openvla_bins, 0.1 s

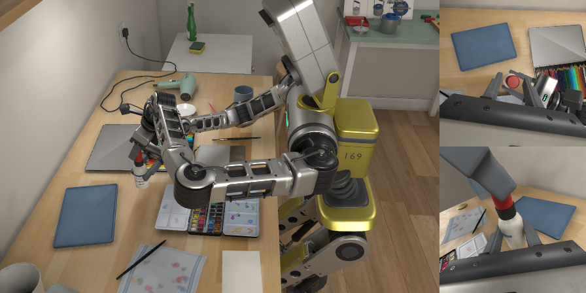R -247 85 1291, -55 72 -44, -82 -34 46, 41. L -246 12 1237, -46 60 65, 35 -56 75, 44. Base. Camera 944, 0 -80 -60

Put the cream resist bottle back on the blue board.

128 128 128 128 128 128 69 129 126 125 128 128 128 101 128 128 128
